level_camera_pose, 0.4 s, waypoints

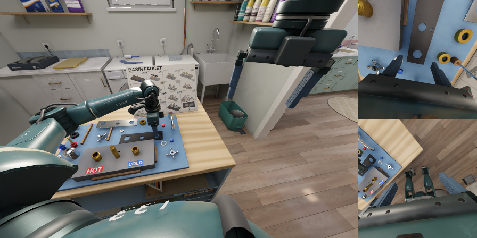R 180 135 232, 0 100 0, 94 0 -33, 110. L -113 426 420, 0 100 0, -13 0 99, 74. Base. Camera 493, 0 66 76, 100 0 0
R545534308500600500594500467110 L472606355500600500487500599074 B500500500

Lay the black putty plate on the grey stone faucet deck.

L472617355501600500487500599074
